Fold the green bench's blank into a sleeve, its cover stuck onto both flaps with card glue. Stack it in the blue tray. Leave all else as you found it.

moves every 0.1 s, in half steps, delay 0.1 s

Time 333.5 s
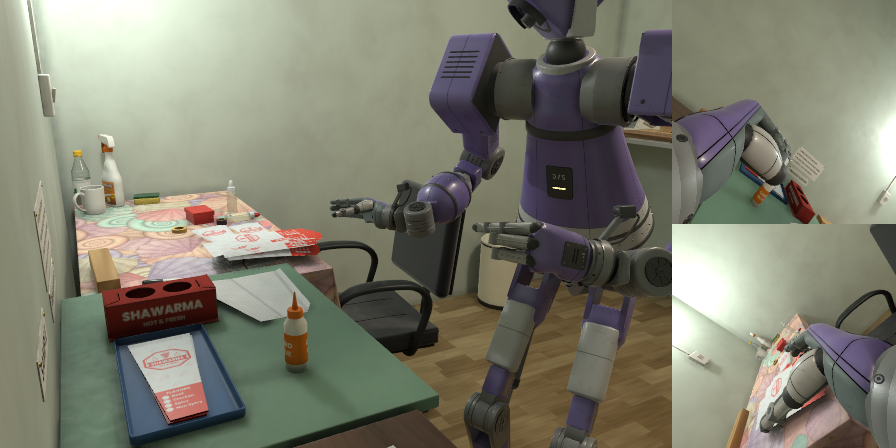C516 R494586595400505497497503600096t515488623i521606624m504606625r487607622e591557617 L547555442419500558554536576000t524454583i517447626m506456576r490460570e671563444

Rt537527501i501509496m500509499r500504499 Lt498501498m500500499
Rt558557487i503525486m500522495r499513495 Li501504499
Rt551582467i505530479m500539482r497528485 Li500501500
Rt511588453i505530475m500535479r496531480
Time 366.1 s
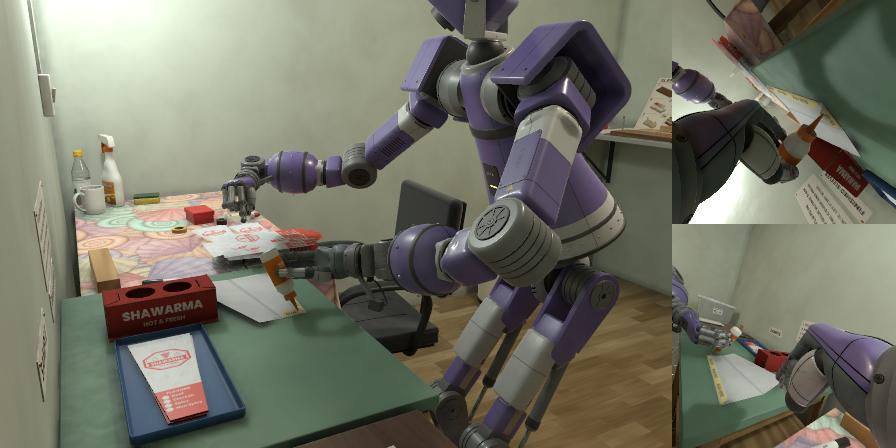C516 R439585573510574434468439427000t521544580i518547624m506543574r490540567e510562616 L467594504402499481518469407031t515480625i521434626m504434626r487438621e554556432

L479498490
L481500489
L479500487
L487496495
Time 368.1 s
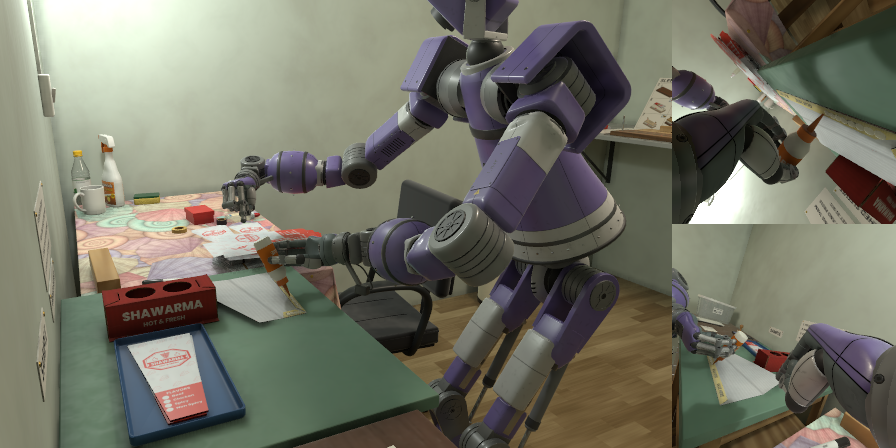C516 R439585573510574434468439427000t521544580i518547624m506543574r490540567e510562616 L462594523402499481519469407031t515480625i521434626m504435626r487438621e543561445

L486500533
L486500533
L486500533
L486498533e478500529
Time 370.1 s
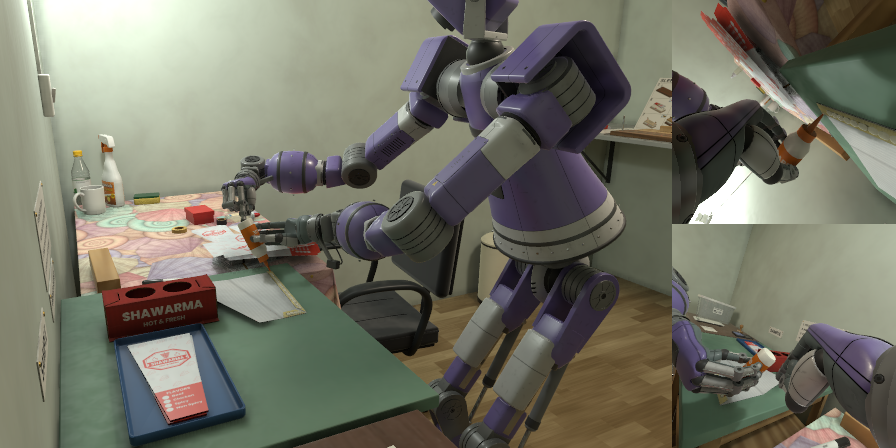C516 R439585573510574434468439427000t521544580i518547624m506543574r490540567e510562616 L448593557402499481518469407031t515480625i521434626m504435626r487438621e529564479

L502486499
L502496499
hold
hold
hold
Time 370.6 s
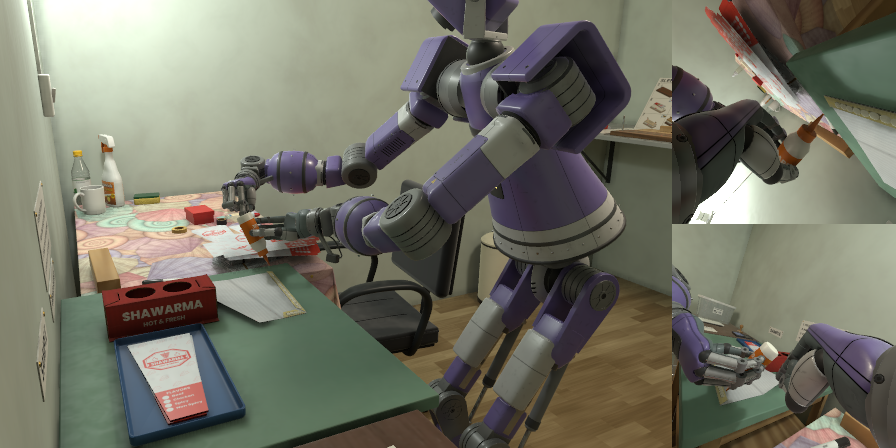C516 R439585573510574434468439427000t521544580i518547624m506543574r490540567e510562616 L448590557402499481518469407031t515480625i521434626m504435626r487438621e528563478

L502482496
L503466491504500499500
L504464481521496495500
L506474469535492491500
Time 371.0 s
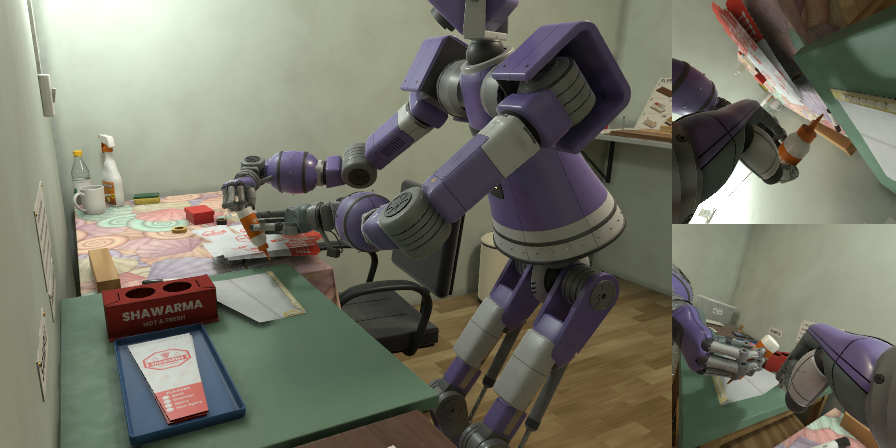C516 R439585573510574434468439427000t521544580i518547624m506543574r490540567e510562616 L449585556402500481518472406031t515480625i521434626m504435626r487438621e527562476

L513480458544490487500e527516458
L515480444550488485500e536520449
L516484438553486486500e544524451
L516486441553488486500e549526458
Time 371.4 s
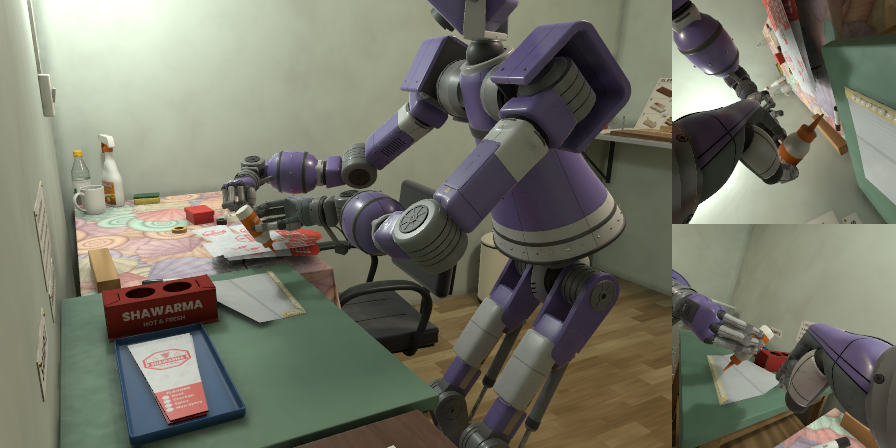C516 R439585573510574434468439427000t521544580i518547624m506543574r490540567e510562616 L451582546405518476525502403031t515480625i521434626m504435626r487438621e533565468

L517488443553488486500e551524461
L517488443552486487500e550522464
L516488441553486486500
L513488441553488486500
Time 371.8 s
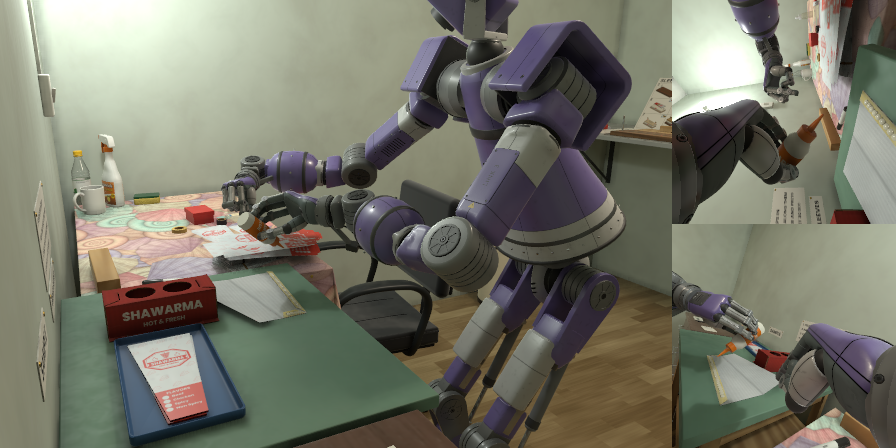C516 R439585573510574434468439427000t521544580i518547624m506543574r490540567e510562616 L455580534410537478535535413031t515481625i521434626m504435626r487438621e543570459

L513488441552488487500
L515488439553486486500
L516488441553486486500
L515490439552488487500e550506474
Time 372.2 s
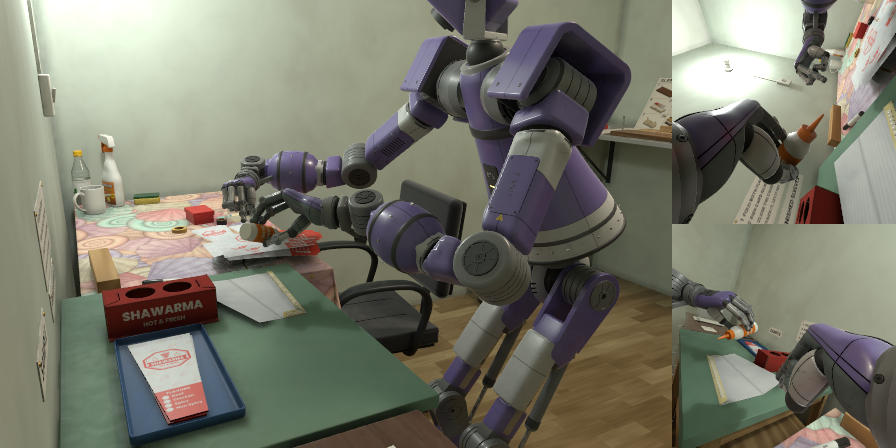C516 R439585573510574434468439427000t521544580i518547624m506543574r490540567e510562616 L458578521417554488548560436031t515481625i521434626m504435626r487438621e554573452

L515490439552488487500
L515490439552488487500
L516492441553488486500
L515496439552486487500
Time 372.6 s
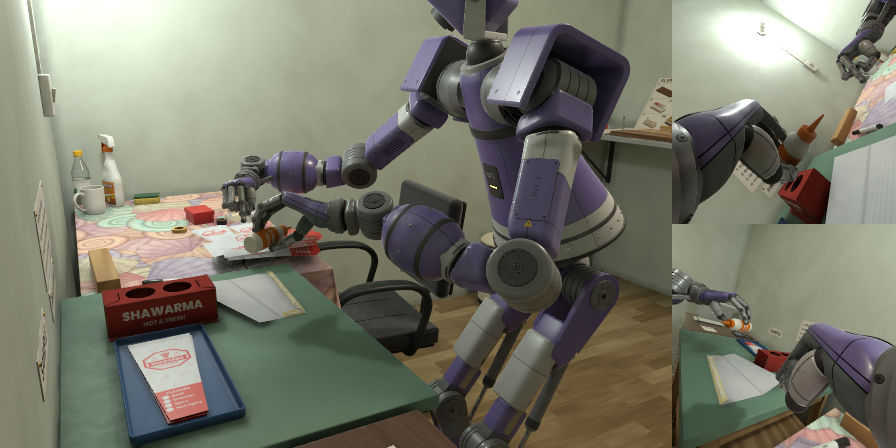C516 R439585573510574434468439427000t521544580i518547624m506543574r490540567e510562616 L461576509423564504559573466031t515481625i521434625m504435626r487438621e565575447

L515502437549480491500
L519506434550474495500
L520512436546472500500e571530541
L520516433545468503500e571532556
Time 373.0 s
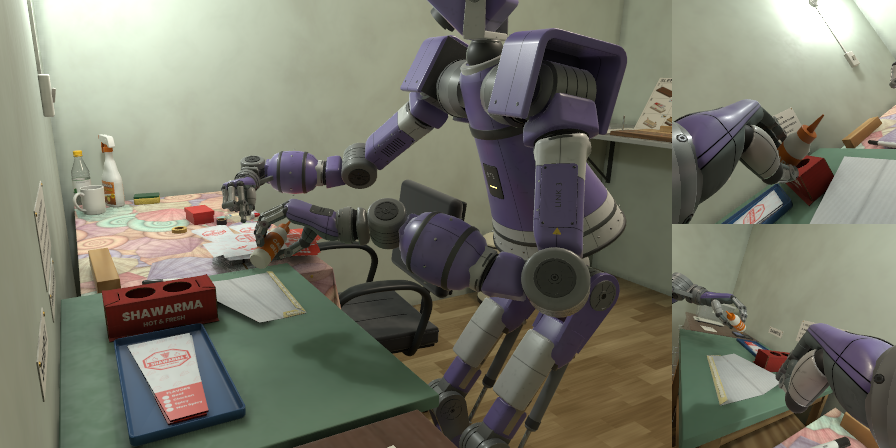C516 R439585573510574434468439427000t521544580i518547624m506543574r490540567e510562616 L465577496426565517566575503031t515481625i521434625m504435626r487438621e577578448

L519520432545466503500e566532566
L520520433545466503500
L521520435544466501500
L520520433546466500500
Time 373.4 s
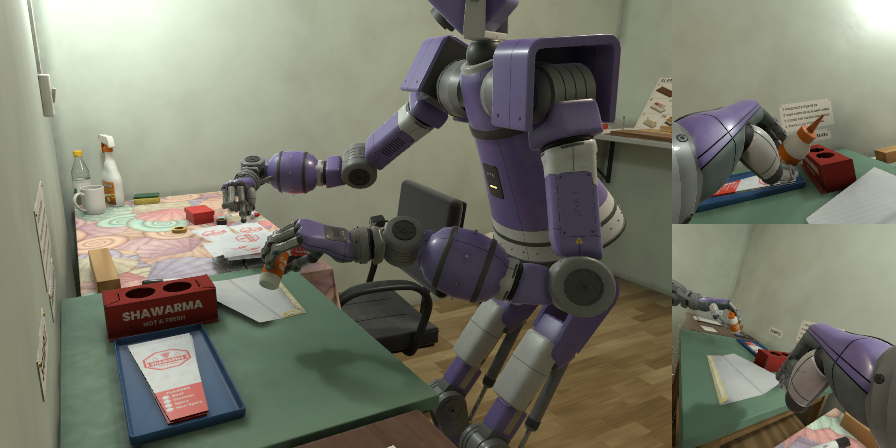C516 R439585573510574434468439427000t521544580i518547624m506543574r490540567e510562616 L469580482420557520559568543031t514481625i521434625m504435626r487438621e591584460

L519520434545466503500
L520520436545466503500e520510561
L520520436544466501500e513506537
L520518436546466500500e507502514
